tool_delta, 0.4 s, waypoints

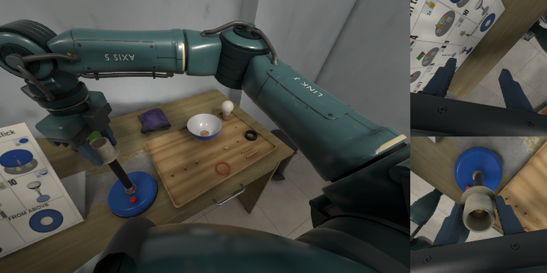R -232 275 232, 0 100 1, 12 -1 99, 47. L -465 200 111, -1 100 1, 80 1 -60, 64. Base. Head -22 45. Camera 500, 0 71 71, 100 0 0

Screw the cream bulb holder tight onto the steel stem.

R500500500500500500480 L500500500
